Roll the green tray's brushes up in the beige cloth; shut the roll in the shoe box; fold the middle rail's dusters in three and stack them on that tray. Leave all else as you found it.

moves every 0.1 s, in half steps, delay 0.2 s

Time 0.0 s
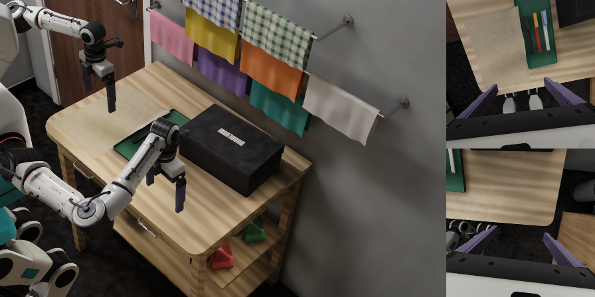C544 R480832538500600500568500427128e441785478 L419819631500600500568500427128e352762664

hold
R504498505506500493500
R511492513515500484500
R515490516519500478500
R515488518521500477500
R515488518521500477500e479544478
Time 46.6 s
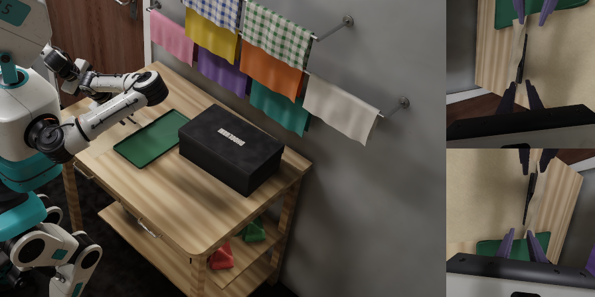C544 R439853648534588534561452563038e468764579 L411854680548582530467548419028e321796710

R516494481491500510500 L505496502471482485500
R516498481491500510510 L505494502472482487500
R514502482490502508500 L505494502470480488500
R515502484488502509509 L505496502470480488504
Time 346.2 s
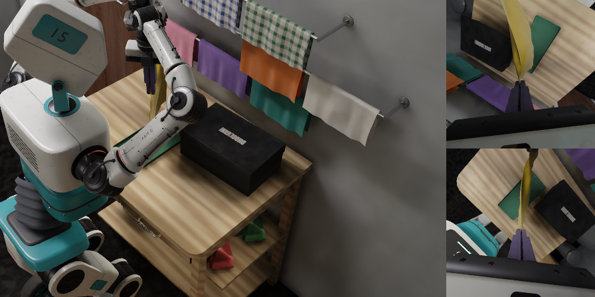C544 R464786605501600504599500487002e495740537 L471786656532594509406530516003e386755673

R484510508504526511500 L530510495503526501500
R486510508504526511500 L530510495503526501500
R486510509504526511500 L531510492504526500500
R485508512504526511500 L531510491504526499500
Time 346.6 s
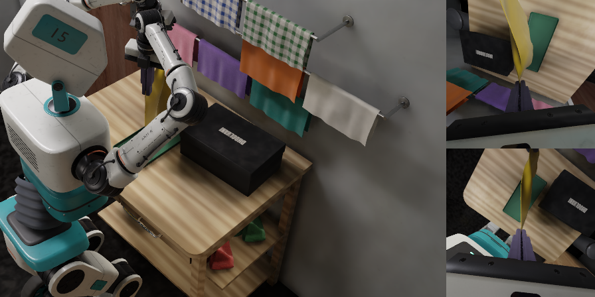C544 R460788606493600507594509468002e496740535 L477788655532595505411528535003e391756672

R486510514506526511500 L531510491504528499500
R487510516506526511500 L529510491504526499500
R489510515507526512500 L530510489504526499500
R489510517508526510500 L527510488504526499500
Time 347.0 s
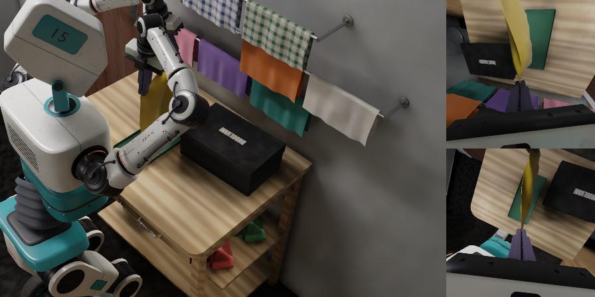C544 R457790609487598512585517450002e497741534 L484790654532595501420527554003e397758670

R491510516507526508500 L525510488504524499500
R493504511504516505500 L517506494502516499500
hold
hold
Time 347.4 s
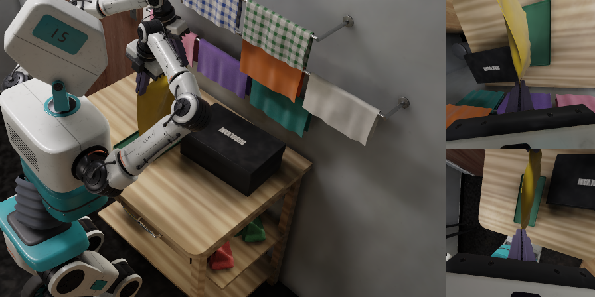C544 R455792612483597520573525436002e498741532 L490792651533594498431525568003e401760668

R500500500
hold
hold
hold
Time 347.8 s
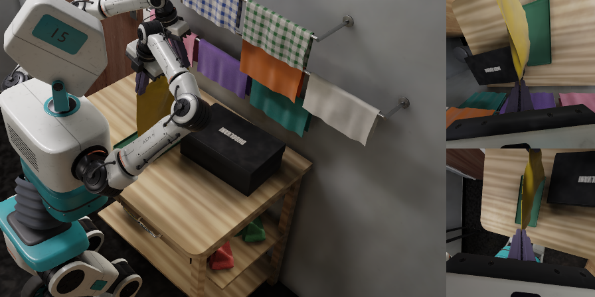C544 R455792613483597520572526436002e498741532 L490792651533594497432525569003e401760668

hold
hold
hold
hold
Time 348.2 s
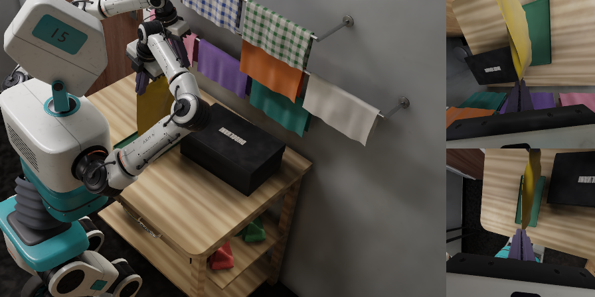C544 R455792613483597520572526436002e498741532 L490792651533594497432526569003e401760668

hold
hold
hold
hold
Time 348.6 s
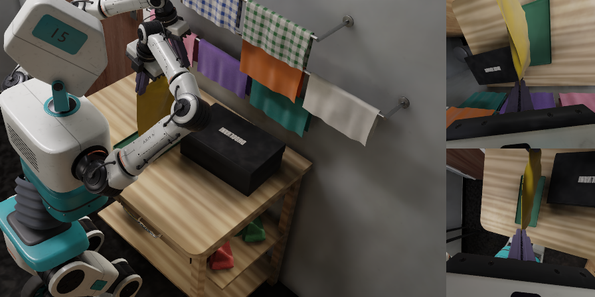C544 R455792613483597520572526436002e498741532 L490792651533594497432526569003e401760668

hold
hold
hold
hold
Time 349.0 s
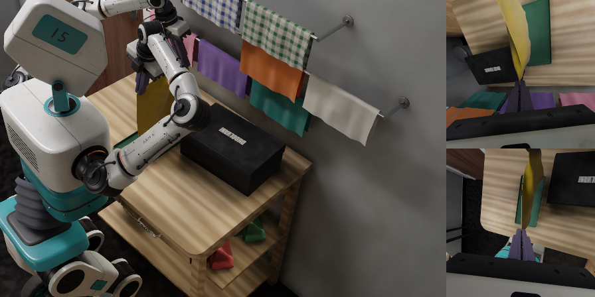C544 R455792613483597520572526436002e498741532 L490792651533594497432526569003e401760668

hold
hold
hold
hold
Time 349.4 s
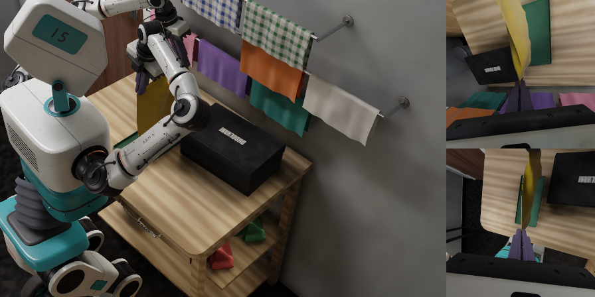C544 R455792613483597520572526436002e498741532 L490792651533594497432526569003e401760668

hold
hold
hold
hold
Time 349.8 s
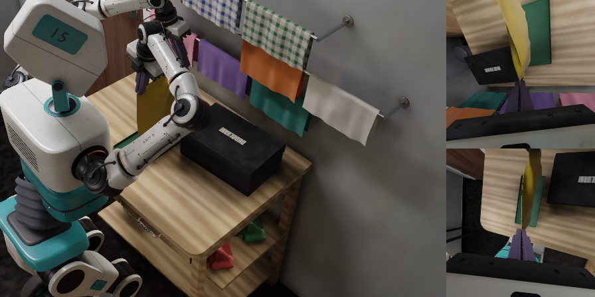C544 R455792613483597520572526436002e498741532 L490792651533594497432526569003e401760668

hold
hold
R502506499497500499500e496496500 L502510499501498504500
R505512496495500498500e494494502 L506520498501498508500
R507514495495500498500 L508524499502498510500
